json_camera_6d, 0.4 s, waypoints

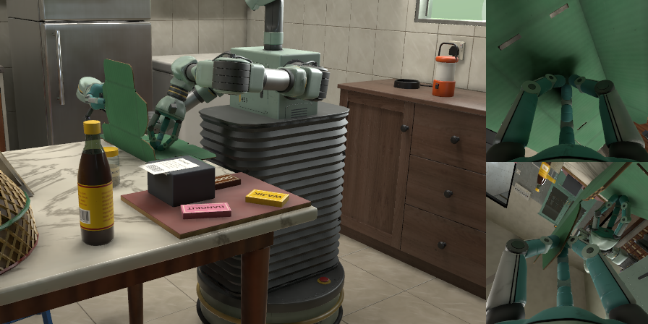R -410 -187 1787, 48 24 -84, 87 -7 48, 9, tips 0 -21 143, 5 -6 147, -5 -6 147. L -256 -50 1734, -37 93 0, -71 -28 -64, 7, tips 0 12 147, 9 -6 146, -9 -6 146. Base. Camera 453, 2 -96 -27
{"right": {"position": [-0.410, -0.187, 1.787], "rotation": [-0.056, 0.967, 0.249, 0.875, -0.073, 0.479], "gripper": 0.009, "thumb": [0.000, -0.021, 0.143], "index": [0.005, -0.006, 0.147], "middle": [-0.005, -0.006, 0.147]}, "left": {"position": [-0.256, -0.050, 1.734], "rotation": [0.595, 0.238, -0.768, -0.714, -0.283, -0.641], "gripper": 0.007, "thumb": [0.000, 0.012, 0.147], "index": [0.009, -0.006, 0.146], "middle": [-0.009, -0.006, 0.146]}, "base": [0.000, 0.000, 0.000]}

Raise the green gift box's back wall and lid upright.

{"right": {"position": [-0.383, -0.184, 1.808], "rotation": [-0.263, 0.961, 0.090, 0.810, 0.169, 0.561], "gripper": 0.025, "thumb": [0.000, -0.015, 0.141], "index": [-0.021, -0.012, 0.130], "middle": [0.020, -0.012, 0.130]}, "left": {"position": [-0.253, -0.042, 1.735], "rotation": [0.596, 0.232, -0.769, -0.719, -0.271, -0.639], "gripper": 0.037, "thumb": [0.000, 0.012, 0.147], "index": [0.023, -0.023, 0.152], "middle": [-0.028, -0.019, 0.153]}, "base": [0.000, 0.000, 0.000]}
